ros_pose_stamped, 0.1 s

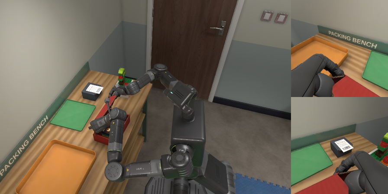R 549 -255 187, 48 31 -82, 54 -84 1, 3, tips 11 38 124, 23 51 124, 7 61 126, -10 42 56, -22 41 51. L 589 -33 186, 38 -42 -82, -75 -66 -1, 5, tips 14 -36 124, 24 -53 126, 7 -60 127, -10 -43 56, -22 -41 51. Base. Camera 170 804 1311, 9 -70 -70, -99 -15 2
right_pose: {position: {x: 0.5492, y: -0.2552, z: 0.1870}, orientation: {x: -0.914, y: -0.272, z: -0.289, w: 0.083}}
right_gripper: {position: 0.0032}
right_thumb: {thumb_x: 0.0115, thumb_y: 0.0381, thumb_z: 0.1238}
right_index: {index_x: 0.0226, index_y: 0.0512, index_z: 0.1242}
right_middle: {middle_x: 0.0068, middle_y: 0.0613, middle_z: 0.1261}
right_ring: {ring_x: -0.0097, ring_y: 0.0419, ring_z: 0.0561}
right_little: {little_x: -0.0216, little_y: 0.0415, little_z: 0.0510}
left_pose: {position: {x: 0.5891, y: -0.0329, z: 0.1862}, orientation: {x: 0.868, y: -0.396, z: 0.276, w: 0.119}}
left_gripper: {position: 0.0053}
left_thumb: {thumb_x: 0.0137, thumb_y: -0.0359, thumb_z: 0.1238}
left_index: {index_x: 0.0240, index_y: -0.0528, index_z: 0.1257}
left_middle: {middle_x: 0.0065, middle_y: -0.0596, middle_z: 0.1274}
left_ring: {ring_x: -0.0099, ring_y: -0.0432, ring_z: 0.0557}
left_little: {little_x: -0.0217, little_y: -0.0414, little_z: 0.0507}
base: {forward: 0.0000, left: 0.0000, turn_left: 0.000}

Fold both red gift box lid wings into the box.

right_pose: {position: {x: 0.5477, y: -0.2463, z: 0.1835}, orientation: {x: -0.912, y: -0.271, z: -0.295, w: 0.086}}
right_gripper: {position: 0.0098}
right_thumb: {thumb_x: 0.0135, thumb_y: 0.0331, thumb_z: 0.1238}
right_index: {index_x: 0.0226, index_y: 0.0562, index_z: 0.1242}
right_middle: {middle_x: 0.0068, middle_y: 0.0633, middle_z: 0.1251}
right_ring: {ring_x: -0.0099, ring_y: 0.0415, ring_z: 0.0559}
right_little: {little_x: -0.0212, little_y: 0.0415, little_z: 0.0510}
left_pose: {position: {x: 0.5836, y: -0.0427, z: 0.1827}, orientation: {x: 0.864, y: -0.397, z: 0.282, w: 0.125}}
left_gripper: {position: 0.0109}
left_thumb: {thumb_x: 0.0137, thumb_y: -0.0309, thumb_z: 0.1238}
left_index: {index_x: 0.0240, index_y: -0.0558, index_z: 0.1247}
left_middle: {middle_x: 0.0065, middle_y: -0.0626, middle_z: 0.1264}
left_ring: {ring_x: -0.0101, ring_y: -0.0435, ring_z: 0.0554}
left_little: {little_x: -0.0210, little_y: -0.0407, little_z: 0.0516}
base: {forward: -0.0001, left: -0.0001, turn_left: 0.000}
